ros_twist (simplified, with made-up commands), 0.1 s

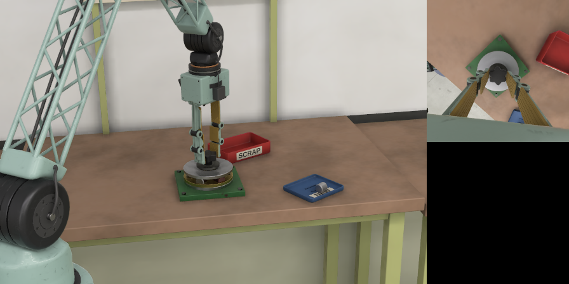R 762 17 107, 0 0 -100, 98 -19 0, 53. Base. Camera -859 -988 871, 80 48 -36, 51 -86 -3

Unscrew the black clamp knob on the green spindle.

twist: {linear: {x: 0.002, y: 0.009, z: 0.001}, angular: {x: 0.00, y: 0.00, z: 1.52}}
gripper: {position: 0.047}
cmd_vel: {linear: {x: 0.000, y: 0.000}, angular: {z: 0.00}}
